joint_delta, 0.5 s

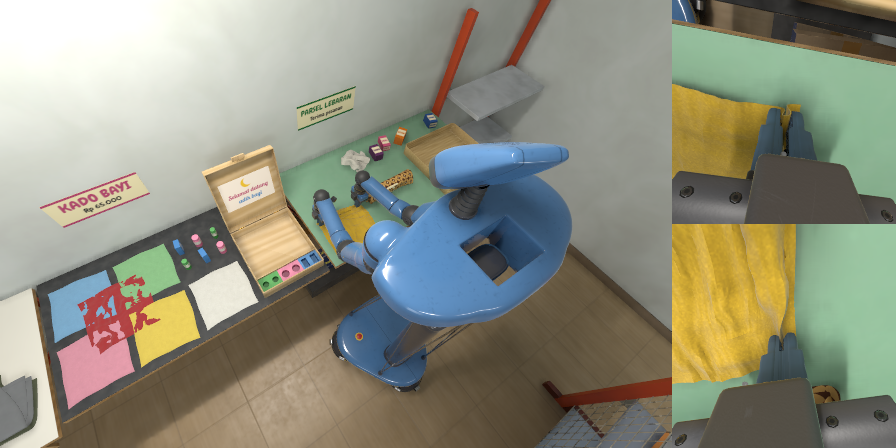R joints -11 27 67 0 -93 -79, 589 -120 863, 1 0 -100, 100 -1 1, 2. L joints -11 28 66 0 -93 100, 592 118 863, 1 0 -100, 100 -1 1, 9. Torso joints 745. Base. Camera -208 630 2323, 43 -33 -84, -54 -84 5

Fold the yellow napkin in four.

R488421674483477505498 L492421674486474509496 B500500500
